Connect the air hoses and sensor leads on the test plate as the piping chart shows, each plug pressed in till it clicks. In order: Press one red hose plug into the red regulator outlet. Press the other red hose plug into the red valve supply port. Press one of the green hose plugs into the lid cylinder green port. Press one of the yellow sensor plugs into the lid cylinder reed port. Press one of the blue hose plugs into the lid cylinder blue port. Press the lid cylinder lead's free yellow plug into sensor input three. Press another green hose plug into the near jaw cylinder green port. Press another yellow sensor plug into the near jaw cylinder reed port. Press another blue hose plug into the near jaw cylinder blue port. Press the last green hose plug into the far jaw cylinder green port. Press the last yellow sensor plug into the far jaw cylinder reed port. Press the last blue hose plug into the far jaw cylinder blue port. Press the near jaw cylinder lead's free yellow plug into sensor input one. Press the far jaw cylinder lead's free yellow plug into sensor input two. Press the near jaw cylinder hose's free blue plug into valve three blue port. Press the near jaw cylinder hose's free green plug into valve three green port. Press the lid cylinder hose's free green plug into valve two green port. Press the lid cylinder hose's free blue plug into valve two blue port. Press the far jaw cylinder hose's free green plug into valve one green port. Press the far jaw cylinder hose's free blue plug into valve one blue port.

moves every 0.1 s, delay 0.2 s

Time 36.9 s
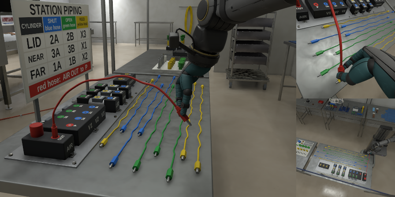C518 R517550387486592462479534591003t514528604i513549606m506538553e561487310

R443497535504497518500t502522490i502477489
R440496532504498519500e527509573
R438496529504499519500t506522491
R437498527504500519500i503478490
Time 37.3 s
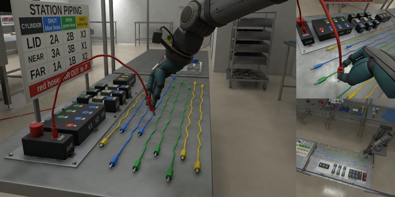C518 R499549402471588463466527590002t511529604i516548606m506538553e570483335

R437499525505501519500
R437498525505501519500
R438500524504501518500
R440503522503500517500
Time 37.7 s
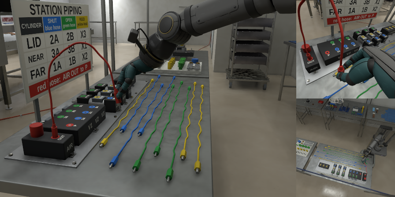C518 R478548412453581466460515590002t514528604i513548606m506538553e572489357

R445510519503500513500
R451517515502501509500
R461525510502501505500
R470530506501501503500
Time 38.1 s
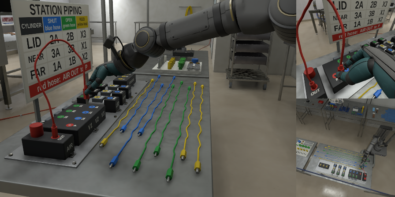C518 R456549420438572469458503591002t516529604i513549606m506538553e563499370

R481530503
R490526501
R497517500t500519493i504481492
Rt498512496i502488495
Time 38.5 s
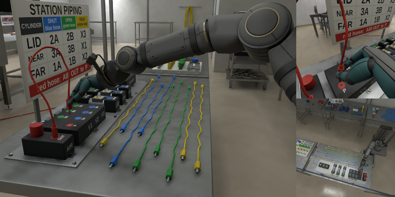C518 R446558423435570470458500591002t516529604i513549606m506538553e553508375

Rt498510497i502490497
hold
hold
Ri502489496
